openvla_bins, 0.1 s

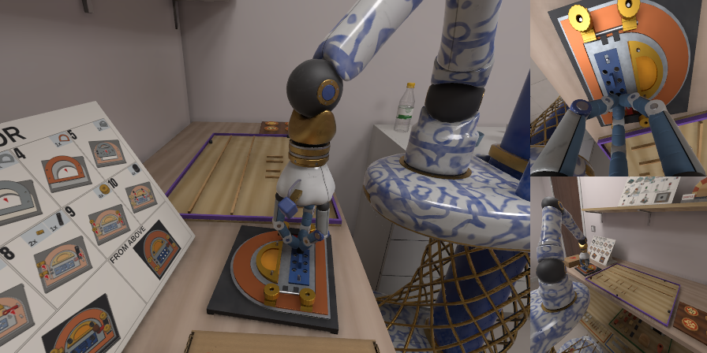R 62 110 474, -2 91 42, -60 -35 72, 0, tips 0 -7 146, 7 4 146, -7 4 146. Base. Camera 348, 1 -91 -42

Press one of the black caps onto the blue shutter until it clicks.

128 125 127 128 128 128 11 128 125 128 130 130 128 125 129 128 128 128 128
